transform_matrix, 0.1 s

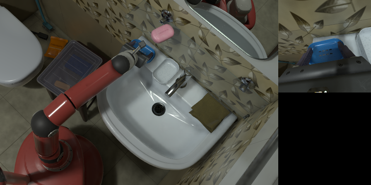R 464 -425 878, 62 -48 -62, -61 -79 0, 84. Camera -131 -268 2046, 32 -11 -94, -4 -99 10
matrix: 0.490 -0.610 0.623 0.464 -0.377 -0.793 -0.479 -0.425 0.786 0.000 -0.618 0.878; gripper: 0.084

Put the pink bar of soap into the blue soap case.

matrix: 0.489 -0.611 0.623 0.462 -0.378 -0.792 -0.481 -0.424 0.786 0.000 -0.618 0.905
